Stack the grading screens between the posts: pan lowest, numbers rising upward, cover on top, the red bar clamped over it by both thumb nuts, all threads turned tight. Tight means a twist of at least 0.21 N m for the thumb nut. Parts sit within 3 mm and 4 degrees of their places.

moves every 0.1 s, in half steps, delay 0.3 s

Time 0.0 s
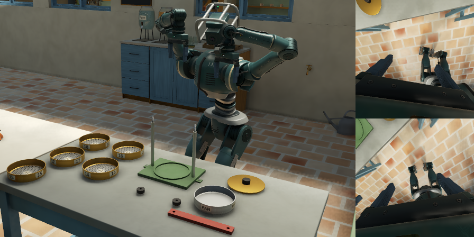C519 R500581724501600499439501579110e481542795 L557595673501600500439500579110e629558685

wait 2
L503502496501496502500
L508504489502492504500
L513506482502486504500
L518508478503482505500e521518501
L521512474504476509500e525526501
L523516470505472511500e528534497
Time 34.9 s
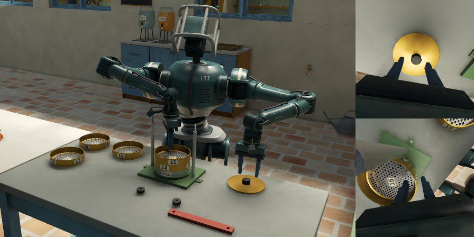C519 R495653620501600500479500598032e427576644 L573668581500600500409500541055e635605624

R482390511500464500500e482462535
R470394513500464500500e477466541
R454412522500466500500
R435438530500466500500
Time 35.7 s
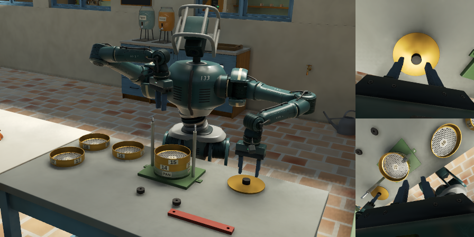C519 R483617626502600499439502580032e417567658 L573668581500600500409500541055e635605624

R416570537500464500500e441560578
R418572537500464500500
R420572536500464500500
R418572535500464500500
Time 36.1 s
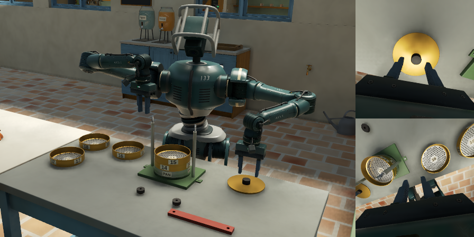C519 R464626635503600499421503562032e401578673 L573668581500600500409500541055e635605624

R418570535500464500500
R419568539500464498500
R421572540500464498500
R427576539498464499500
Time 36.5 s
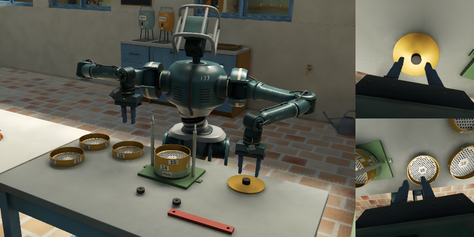C519 R447642642504600500408504539032e391591692 L573668581500600500409500541055e635605624

R445576528498468499500
R465572517498472499500
R483554508500480500500
R495532503500488500500
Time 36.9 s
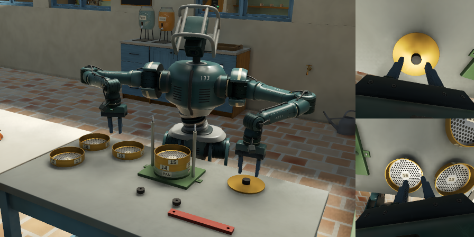C519 R431657651506600500401506515032e390602713 L573668581500600500409500541055e635605624

R500514500
R500504500
hold
hold
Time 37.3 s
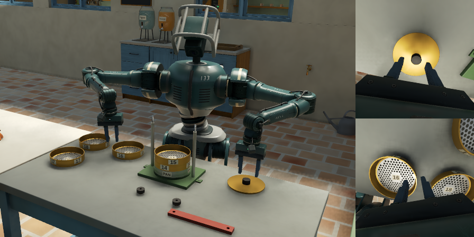C519 R428667652507600500400507502032e391604719 L573668581500600500409500541055e635605624

hold
R500514500
R500530502
R500542502
R500542500
R500534500
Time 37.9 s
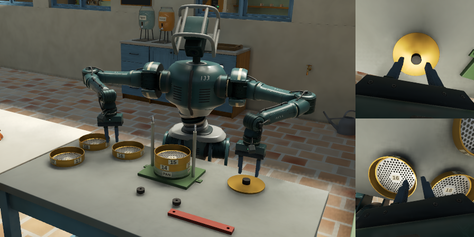C519 R428669652507600500400507502032e391605719 L573668581500600500409500541055e635605624

R500522500
R500510500
hold
hold
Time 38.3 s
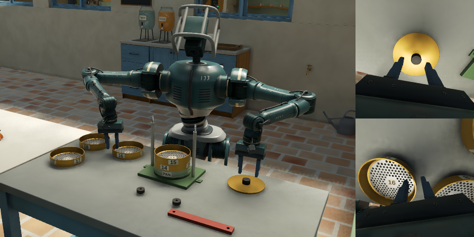C519 R428677653507600500400507502032e391605717 L573668581500600500409500541055e635605624

R500500500500500500468
hold
hold
hold
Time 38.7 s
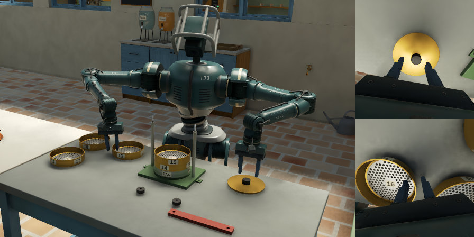C519 R428677653507600500400507502032e391605717 L573668581500600500409500541055e635605624

hold
hold
hold
hold
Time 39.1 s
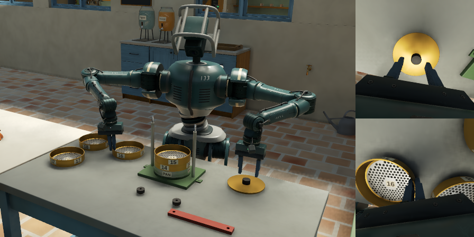C519 R428677653507600500400507502004e391605717 L573668581500600500409500541055e635605624

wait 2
R500484500
R501464498500504500500
R503440481500514500500
R505424462500524500500
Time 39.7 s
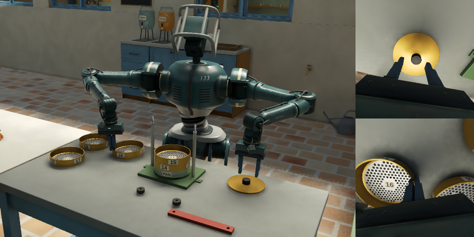C519 R428677653507600500400507502003e391605717 L573668581500600500409500541055e635605624

R509424436502532500500e494476434
R513430419502534500500e497468412
R518440407500534500500e502464401
R522446406500534502500
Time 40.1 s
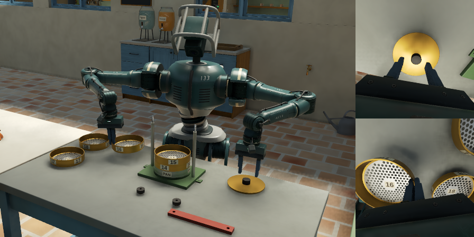C519 R428667649506600499401506511003e390604715 L573668582500600500409500541055e635605624

R528448405500534500500
R535450407498534500500
R544452413498534500500
R556454418498534499500
